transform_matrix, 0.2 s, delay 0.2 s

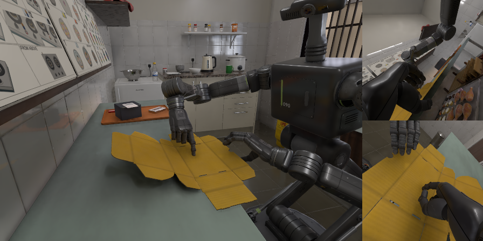R 528 -82 837, 0 -12 -99, 0 99 -12, 0, tips 33 78 94, 29 111 121, 5 40 64, -10 38 59, -22 38 55. L 385 25 840, 56 -62 -54, -12 59 -80, 45, tips 15 -16 124, 21 -77 126, 4 -76 125, -12 -77 122, -27 -79 110. Base. Camera 745 562 1169, -29 -90 -33, -95 31 -1
right matrix: -1.000 -0.001 -0.001 0.528 -0.001 0.993 -0.118 -0.082 0.001 -0.118 -0.993 0.837; gripper: 0.000; thumb: 0.033 0.078 0.094; index: 0.029 0.111 0.121; middle: 0.005 0.040 0.064; ring: -0.010 0.038 0.059; little: -0.022 0.038 0.055
left matrix: -0.819 -0.117 0.561 0.385 -0.511 0.592 -0.623 0.025 -0.260 -0.797 -0.545 0.840; gripper: 0.045; thumb: 0.015 -0.016 0.124; index: 0.021 -0.077 0.126; middle: 0.004 -0.076 0.125; ring: -0.012 -0.077 0.122; little: -0.027 -0.079 0.110
base: 0.000 0.000 0.000

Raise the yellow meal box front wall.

right matrix: -1.000 0.002 0.000 0.528 0.002 0.991 -0.135 -0.083 0.000 -0.135 -0.991 0.834; thumb: 0.032 0.078 0.094; index: 0.028 0.110 0.121; little: -0.021 0.037 0.055
left matrix: -0.819 -0.117 0.562 0.399 -0.511 0.593 -0.623 0.025 -0.260 -0.797 -0.545 0.883; gripper: 0.044; thumb: 0.015 -0.017 0.124; ring: -0.012 -0.078 0.122
